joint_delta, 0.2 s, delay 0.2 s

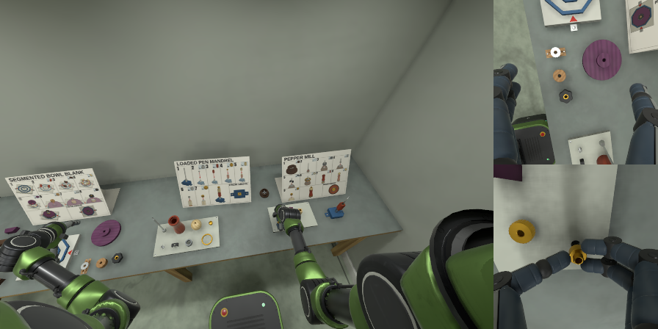R joints 6 -1 72 11 -34 163, 484 -250 29, -4 0 -100, -100 -7 4, 10, tips 0 -14 128, 12 14 131, -12 12 131. L joints 56 15 89 36 -70 101, 449 678 269, 15 34 -93, 97 -23 8, 126, tips 0 75 145, 12 -74 147, -12 -74 147. Torso joints 836. Base. Camera 109 -10 1037, 63 -10 -77, -15 -99 0

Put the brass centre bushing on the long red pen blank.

R523466662489370510490t500503499i500497499m500497499 B500500500
